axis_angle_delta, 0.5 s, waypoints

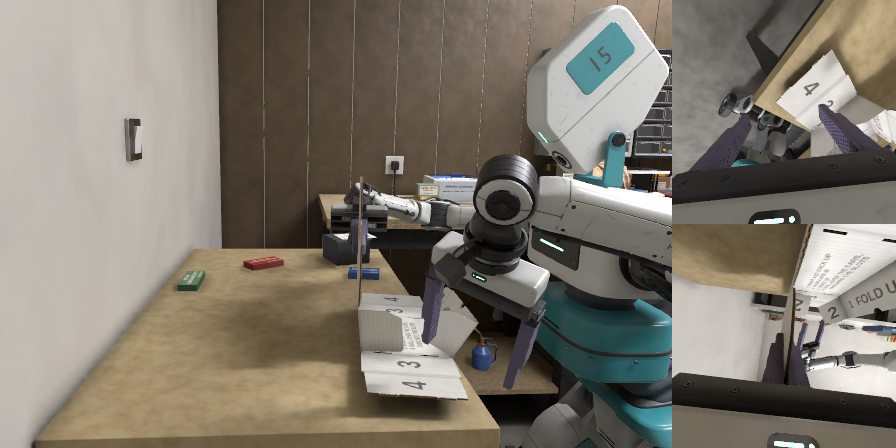R 531 -47 165, 8 96 -27, -100 8 -1, 2. L 417 349 108, -3 -42 -91, 75 -61 25, 110. Base. Camera 636 1008 404, -5 -98 -18, -100 5 2

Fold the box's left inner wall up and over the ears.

right position: -0.1 -0.9 1.0; rotation: 1.00 -0.05 0.03 4.1; gripper: 0.0
left position: -2.1 1.5 -4.4; rotation: 0.05 0.42 0.91 35.1
base: 0.0 0.0 0.0
